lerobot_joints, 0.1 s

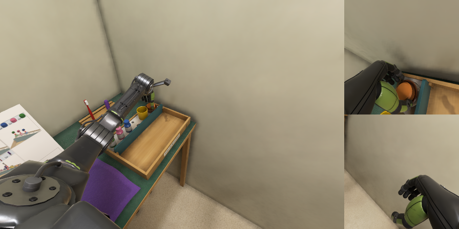R joints 2 54 24 126 64 -94 5, 386 -381 195, -1 -2 -100, 97 24 -1, 42, tips 15 18 124, 21 75 125, 4 75 125, -12 76 122, -28 78 109. L joints 46 37 -21 63 19 -73 43, 622 480 81, 4 -4 -100, -73 -68 0, 51, tips 15 -14 125, 21 -80 126, 4 -80 126, -13 -80 121, -28 -82 110. Torso joints 433. Base. Head 30 42. Camera 95 42 609, 64 37 -67, 50 -87 0
{"right_j1.pos": 2.3, "right_j2.pos": 53.7, "right_j3.pos": 23.8, "right_j4.pos": 125.6, "right_j5.pos": 64.1, "right_j6.pos": -93.5, "right_j7.pos": 4.8, "right_grip.pos": 44, "right_thumb_x.pos": 15.2, "right_thumb_y.pos": 18.1, "right_thumb_z.pos": 124.2, "right_index_x.pos": 21.2, "right_index_y.pos": 75.2, "right_index_z.pos": 125.3, "right_middle_x.pos": 4.1, "right_middle_y.pos": 75.3, "right_middle_z.pos": 125.4, "right_ring_x.pos": -12.4, "right_ring_y.pos": 75.9, "right_ring_z.pos": 121.5, "right_little_x.pos": -27.6, "right_little_y.pos": 77.8, "right_little_z.pos": 109.4, "left_j1.pos": 46.1, "left_j2.pos": 37.3, "left_j3.pos": -20.6, "left_j4.pos": 62.7, "left_j5.pos": 19.1, "left_j6.pos": -72.6, "left_j7.pos": 43.5, "left_grip.pos": 53, "left_thumb_x.pos": 15.5, "left_thumb_y.pos": -13.8, "left_thumb_z.pos": 124.6, "left_index_x.pos": 21.1, "left_index_y.pos": -79.7, "left_index_z.pos": 125.7, "left_middle_x.pos": 4.0, "left_middle_y.pos": -80.1, "left_middle_z.pos": 125.6, "left_ring_x.pos": -12.9, "left_ring_y.pos": -79.7, "left_ring_z.pos": 121.2, "left_little_x.pos": -27.9, "left_little_y.pos": -82.4, "left_little_z.pos": 109.6, "t1.pos": 433.4, "forward.pos": 0.0, "left.pos": 0.0, "turn_left.pos": 0.0, "pan.pos": 30.1, "tilt.pos": 42.1}

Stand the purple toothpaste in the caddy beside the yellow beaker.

{"right_j1.pos": 2.3, "right_j2.pos": 53.7, "right_j3.pos": 23.8, "right_j4.pos": 125.6, "right_j5.pos": 64.1, "right_j6.pos": -93.5, "right_j7.pos": 4.8, "right_grip.pos": 44, "right_thumb_x.pos": 15.4, "right_thumb_y.pos": 17.5, "right_thumb_z.pos": 124.2, "right_index_x.pos": 21.2, "right_index_y.pos": 75.2, "right_index_z.pos": 125.2, "right_middle_x.pos": 4.1, "right_middle_y.pos": 75.8, "right_middle_z.pos": 125.4, "right_ring_x.pos": -12.3, "right_ring_y.pos": 75.7, "right_ring_z.pos": 121.5, "right_little_x.pos": -27.7, "right_little_y.pos": 78.4, "right_little_z.pos": 109.4, "left_j1.pos": 47.9, "left_j2.pos": 37.9, "left_j3.pos": -20.2, "left_j4.pos": 64.6, "left_j5.pos": 19.7, "left_j6.pos": -76.0, "left_j7.pos": 42.8, "left_grip.pos": 53, "left_thumb_x.pos": 15.4, "left_thumb_y.pos": -13.2, "left_thumb_z.pos": 124.6, "left_index_x.pos": 21.0, "left_index_y.pos": -79.9, "left_index_z.pos": 125.7, "left_middle_x.pos": 4.1, "left_middle_y.pos": -80.3, "left_middle_z.pos": 125.6, "left_ring_x.pos": -12.8, "left_ring_y.pos": -79.8, "left_ring_z.pos": 121.2, "left_little_x.pos": -27.9, "left_little_y.pos": -82.9, "left_little_z.pos": 109.2, "t1.pos": 433.4, "forward.pos": 0.0, "left.pos": 0.0, "turn_left.pos": 0.0, "pan.pos": 30.0, "tilt.pos": 42.1}
